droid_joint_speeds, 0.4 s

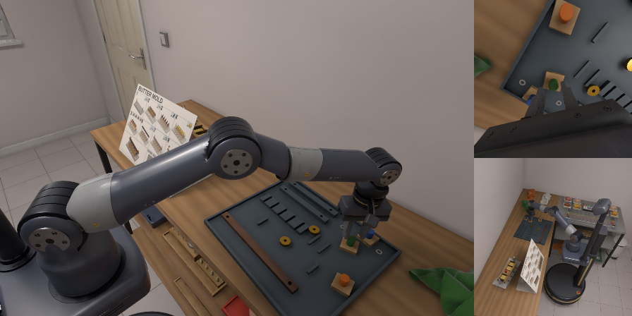R joints 33 75 25 0 81 -80, 625 -362 67, 0 0 -100, -74 67 0, 33. Torso joints 575. Base. Camera 69 -512 649, 55 61 -57, 74 -67 0

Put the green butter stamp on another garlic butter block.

[-0.01, 0.03, 0.00, 0.00, -0.02, 0.01, 0.70, 0.000, 0.000, -0.001, 0.000]
